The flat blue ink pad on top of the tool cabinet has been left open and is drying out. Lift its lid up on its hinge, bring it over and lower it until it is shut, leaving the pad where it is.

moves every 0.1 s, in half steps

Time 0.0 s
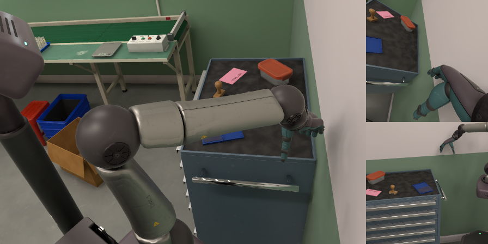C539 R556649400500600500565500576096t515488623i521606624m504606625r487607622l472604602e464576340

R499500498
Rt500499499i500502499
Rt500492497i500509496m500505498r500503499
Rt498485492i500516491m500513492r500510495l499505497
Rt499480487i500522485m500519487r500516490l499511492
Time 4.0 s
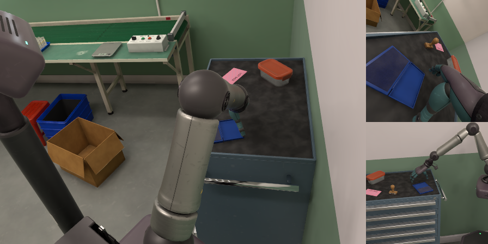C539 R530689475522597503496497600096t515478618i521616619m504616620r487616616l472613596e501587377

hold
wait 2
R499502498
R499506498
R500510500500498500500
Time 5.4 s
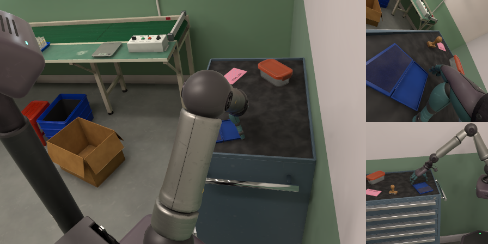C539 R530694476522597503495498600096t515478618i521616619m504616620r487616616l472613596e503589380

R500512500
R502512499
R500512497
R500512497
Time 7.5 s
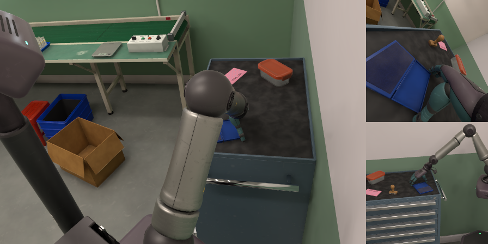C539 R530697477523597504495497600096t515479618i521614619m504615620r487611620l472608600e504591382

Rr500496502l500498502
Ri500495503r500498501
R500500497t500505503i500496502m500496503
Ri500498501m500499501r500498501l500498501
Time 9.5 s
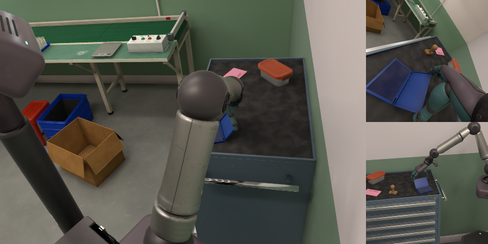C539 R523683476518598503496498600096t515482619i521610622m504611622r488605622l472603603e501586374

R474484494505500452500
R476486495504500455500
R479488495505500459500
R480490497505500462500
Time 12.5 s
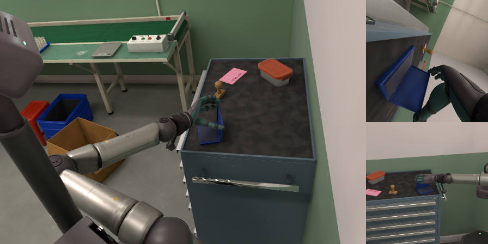C539 R511679475595531510491495599096t515483620i521610623m504610623r488604622l472602603e399643388

R498500497501500494500t501501500i499498501
R492500496502500489500
R489500495503500483500
R488500497503500483500
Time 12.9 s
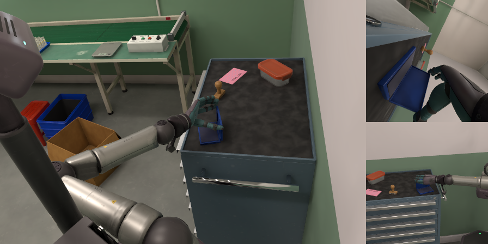C539 R510679475596525510491495599096t515483620i521610623m504610623r488604622l472602603e398648387

R493500497502500486500
R496500498
hold
hold
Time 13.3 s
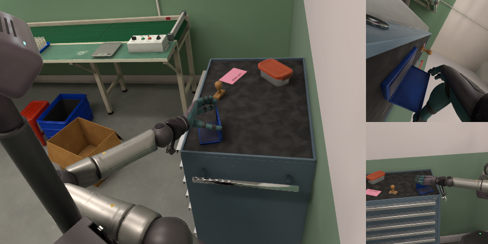C539 R509679475597521510491495599096t515483620i521609623m504610623r488604622l472602603e396655386

hold
Rl500499501
Rt501500500i500499500l500500501
Rt500499499i500501499m500501499r500501500l500501499
Rt500497498i500505497m500504498r500504500l500504498
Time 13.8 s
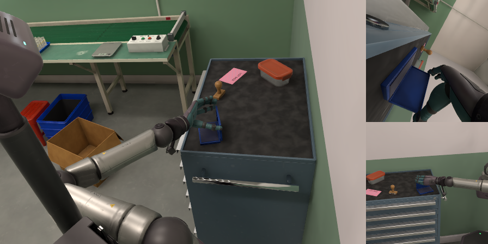C539 R509679475597521510491495599096t515482620i521608623m504610623r488604622l472602603e396656386

Rt500495497i500507496m500505497r500506499l500507495
Rt504496498i500507496l500506496
Rt500499500i500511494r500508495l500504497
Ri500509494m500501499r500507495l500504497
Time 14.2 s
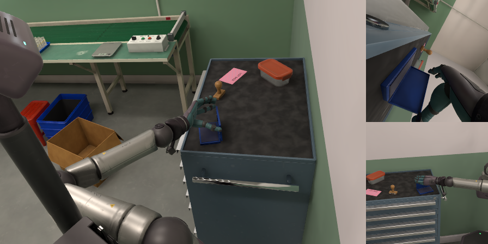C539 R509679475597521510491494599096t517477617i521612622m504615620r488611620l473605602e396656386

R500498497500500503500i500507495l500505497
R502492499502500513500
R503488498503502525500i501503497
R506484498506504535500t500499499l499504497
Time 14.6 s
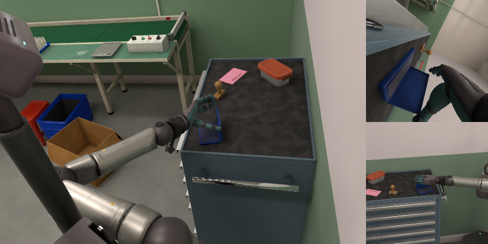C539 R509679475597524510491494599096t515479618i521616620m504616619r488616616l473609599e397650386

R506482498507506540500l499504497
R506480498508506541500l499504497
R506482498508506541500
R508484497508508541500
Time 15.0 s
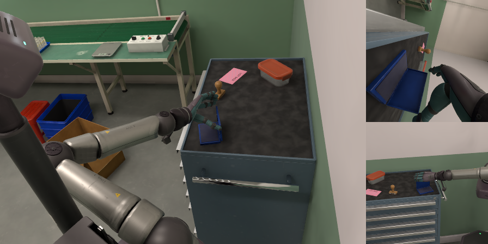C539 R510677475589545508497488599096t515478617i521615620m504616619r488616616l472613596e404628386

R506486498508508541500
R509486499509510540500
R507486500509510540500
R508488497509512540500
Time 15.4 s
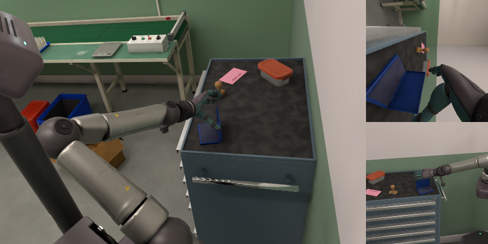C539 R510676475577563507505484599096t515478617i521615620m504616619r488616616l472613596e417609385

R508488497509512543500t500505503i500491504m500495504r500494504l500494504
R508490497509514543500t500511506i500486506m500489506r500488506l500489507
R506490498509514543500m500488505r500488505
R506492498508516541500t500510504m500487502r500488502l500491506
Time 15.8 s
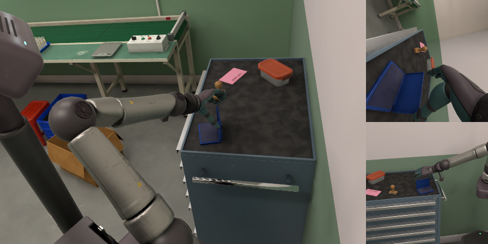C539 R511675475563577505514482597096t515484621i521604625m504609624r488608620l472605601e431596382

R506490498508516541500t500511502i500497500m500490500r500494500
R506490498507516540500m500494500r500495500e593450482
R508490497507516540500m500497500r500497500l501498501
R508492497505514541500
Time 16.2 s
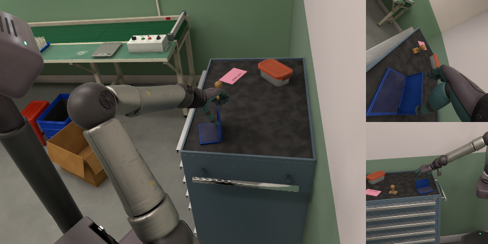C539 R511675475543590504528483594084t515497624i521596627m504597625r488599621l472598605e446588379

R508492497504510539500
R505494496501506529500i500505498
Rt500505501i500506499m500499501
Rt500500501i500505498m500500501
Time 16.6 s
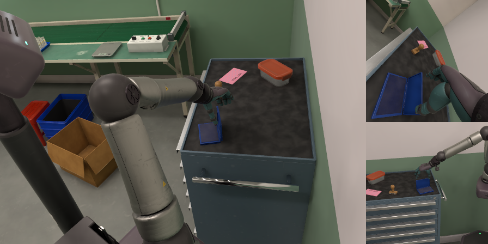C539 R512674475527596503535487593084t515498624i521597627m504596625r488598621l472598606e458583377

Rt500499500i500503498
Ri500498499
Rt500501500i500501500
Rt500507501i500498501m500498500
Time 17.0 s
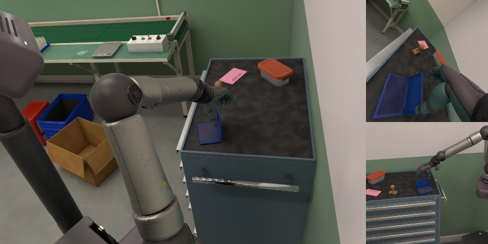C539 R511674475526597503536488593085t515497625i521599625m504597626r488598621l472598606e458583377

Rt501500500i500498500m500500499
Rt500498500i500498500
R500496497t500496499i500499499
hold
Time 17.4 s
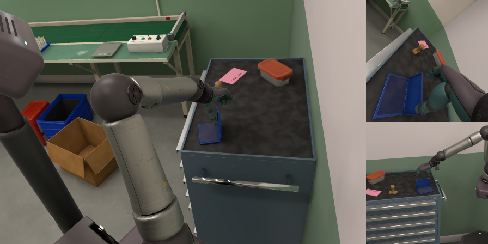C539 R511674475526597503536488593084t515498625i521597626m504596625r488598621l472598606e458583377

hold
hold
hold
R502504496
R505512496500502503500
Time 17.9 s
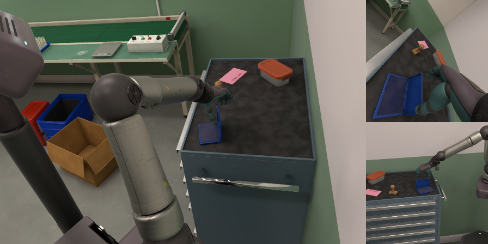C539 R512674475526597503536487593084t515497624i521596625m504597625r488598621l472598606e458583377

R508524494501502504500
R506532495500502507500
R488530494501502504500
R468522493500502497500
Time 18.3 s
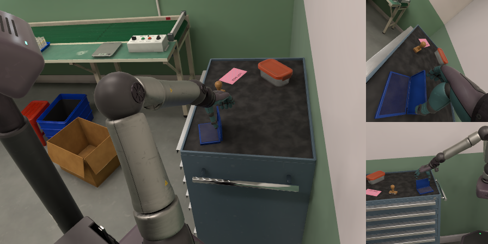C539 R512679475523597503537489592084t515497624i521596625m504597625r488598621l472598606e459584379

R449520495499502486500
R439522495501504474500
R440528496504506468500
R443530497505506466500
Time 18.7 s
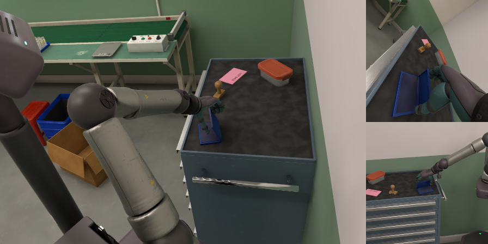C539 R503683474535594502538484591084t515497624i521596625m504597625r488597621l472598606e443590381

R453530497506506471500
R460530497505506479500
R468532496
R475532496502504496500
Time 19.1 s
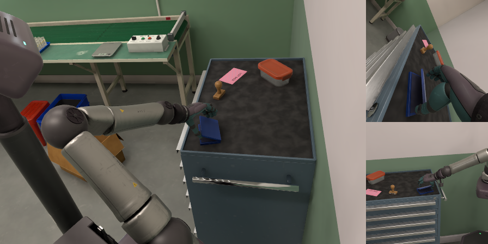C539 R497688474545589503538477590084t515497624i521596625m504597625r488597621l472598606e423602383

R478528496500502507500
R480522497500500517500
R480512497499498530500
R483504497498498538500
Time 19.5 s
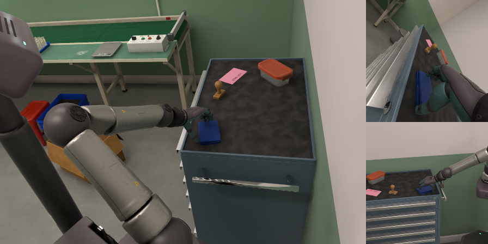C539 R494692474539592503540480590084t515497624i521596625m504597625r488597621l472598606e424601384

R486498498497496544500
R489498498497496544500
R492502499499496533500
R494508499501498522500
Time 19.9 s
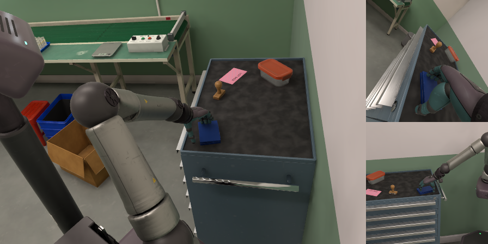C539 R491693474517598502542491590084t515497624i521597625m504597625r488597621l473598606e444590383

R496514498
R498516497i501499501
R499514496i501499501
Rm500500501
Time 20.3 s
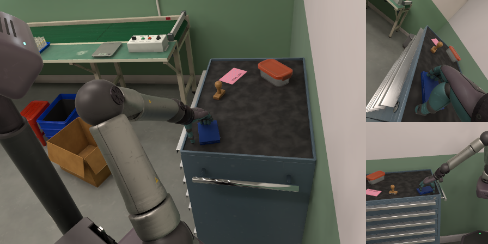C539 R490694474513599504542490590085t515497624i520598625m504597625r488597621l473598606e447589383

Rm500499501
hold
Ri502498501
Rm501499501
R502510496t500498500i502500500m501501501r500501500l500501500
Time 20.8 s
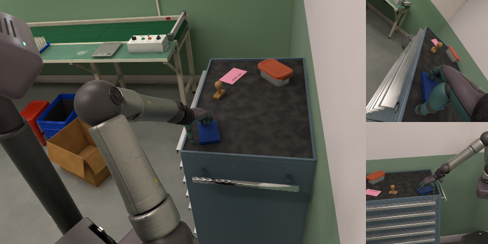C539 R490694474514599505542490590085t515497624i520597626m504597625r488597621l472598606e446589383

R502502496i503500500
R501488494m501502501
R500462493i502500500r500501500
R499430488
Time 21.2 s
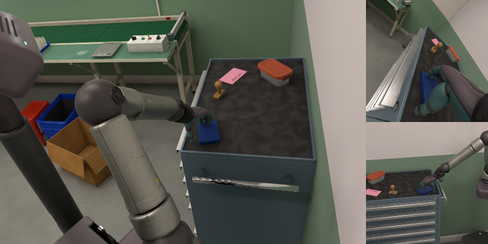C539 R490691474513599503542492590088t515495624i523598626m505599626r488599621l473597606e447588382

R498398480i499501500
R495380466t500494499i498507499m499506499r500506500l499506497
R494384457t500493499i498508499m499507500l499507496
R492398451t500494499r500506500
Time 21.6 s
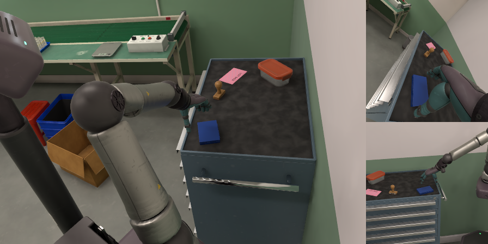C539 R489676470513599503542492591096t515490624i521604625m504604626r488603621l472601604e451582369

R493426456m500503500r500503500
R494450465r500502500
R496472478
hold
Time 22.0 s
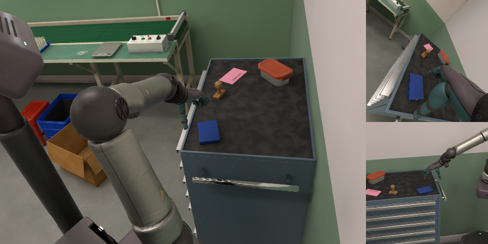C539 R488666464513599503542492591096t515488623i521604625m504607626r488607621l472601604e455578359

hold
hold
hold
hold
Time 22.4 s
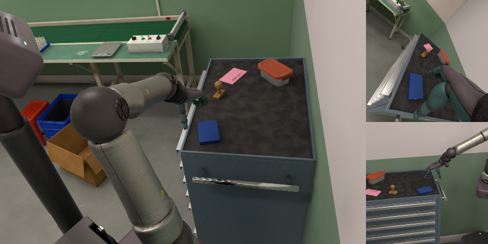C539 R488665464513599502542492591096t515488623i521604625m504607626r488607621l472601604e456578358

R500500497
hold
hold
hold
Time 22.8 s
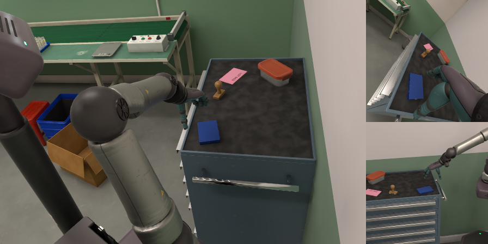C539 R488666464513599502542492591096t515488623i521604625m504607626r488607621l472601604e456578358

done
